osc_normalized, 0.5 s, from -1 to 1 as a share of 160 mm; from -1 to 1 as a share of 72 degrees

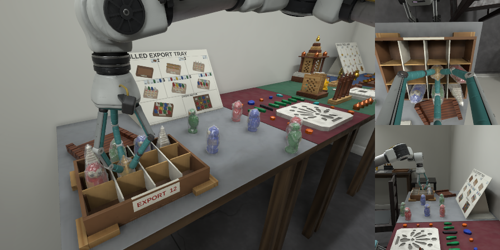R 580 127 64, 8 1 -100, 56 83 5, 18, tips 0 -14 199, 12 8 199, -15 9 199. Base. Camera 211 219 320, 74 -53 -41, -58 -81 -1

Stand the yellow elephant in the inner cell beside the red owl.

[0.007, 0.000, 0.010, 0.000, 0.000, 0.000, 0.76, 0.000, -0.063, 0.020, 0.092, 0.036, 0.031, -0.106, 0.055, 0.037, 0.000, 0.000, 0.000]
